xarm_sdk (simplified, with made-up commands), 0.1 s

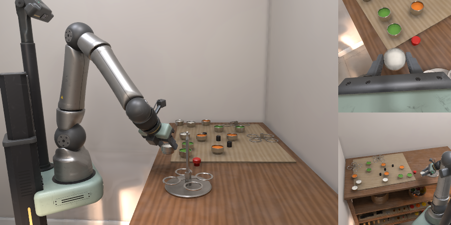R 347 -230 96, 61 36 -70, 51 -86 0, 52. Base. Camera -73 -1094 406, 44 88 -19, 89 -45 -3
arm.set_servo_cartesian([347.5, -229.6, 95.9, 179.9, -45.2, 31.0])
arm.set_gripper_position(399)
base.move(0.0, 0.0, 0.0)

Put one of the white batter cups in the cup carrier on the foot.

arm.set_servo_cartesian([316.1, -284.3, 96.3, 180.2, -45.1, 29.8])
arm.set_gripper_position(336)
base.move(-0.1, -0.1, 0.0)
